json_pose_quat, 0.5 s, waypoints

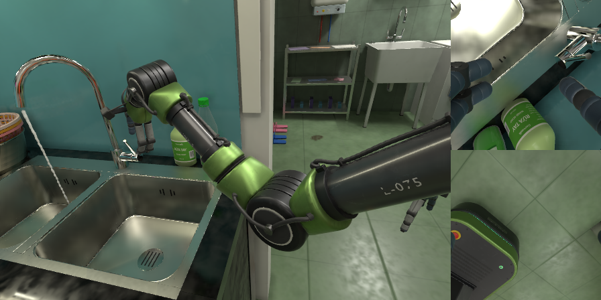R 553 91 694, 2 1 -100, 77 -64 0, 126, tips 0 -75 146, 12 74 147, -12 74 147. L 392 876 994, 19 39 -90, 58 70 42, 60, tips 0 39 145, 12 -38 146, -12 -38 147. Camera -127 469 1270, 84 26 -48, 25 -96 -8
{"right": {"position": [0.553, 0.091, 0.694], "rotation": [0.002, -0.905, -0.425, -0.009], "gripper": 0.126, "thumb": [0.000, -0.075, 0.146], "index": [0.012, 0.074, 0.147], "middle": [-0.012, 0.074, 0.147]}, "left": {"position": [0.392, 0.876, 0.994], "rotation": [0.026, 0.321, 0.921, 0.219], "gripper": 0.060, "thumb": [0.000, 0.039, 0.145], "index": [0.012, -0.038, 0.146], "middle": [-0.012, -0.038, 0.147]}}

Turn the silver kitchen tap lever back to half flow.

{"done": true}
